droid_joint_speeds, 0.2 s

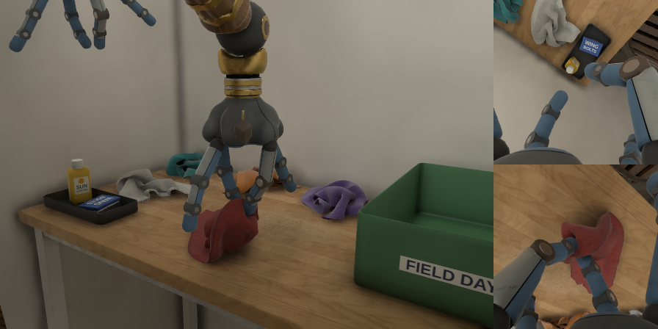R joints 17 -15 -25 84 -7 -69 -67, 384 -134 103, 2 0 -100, 23 97 0, 1, tips 0 -8 180, 116 0 177, 0 12 181, -124 0 174. L joints -51 -31 34 130 12 -92 99, 410 249 379, 20 0 -98, -25 -97 -5, 41, tips 0 30 179, 146 0 158, 0 -30 179, -144 0 160. Torso joints 829. Base. Camera -181 -481 339, 83 50 -25, 52 -86 0

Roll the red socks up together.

[0.01, -0.03, 0.11, -0.14, 0.01, 0.16, -0.09, 1.00, 0.000, 0.000, 0.000, 0.000, 0.000, 0.000, 0.000, 0.000, 0.000, 0.000, 0.000, 0.000, 0.00, 0.00, 0.00, 0.00, 0.00, 0.00, 0.00, 0.79, 0.000, 0.000, 0.000, 0.000, 0.000, 0.000, 0.000, 0.000, 0.000, 0.000, 0.000, 0.000, 0.000, 0.000, 0.000, 0.00]
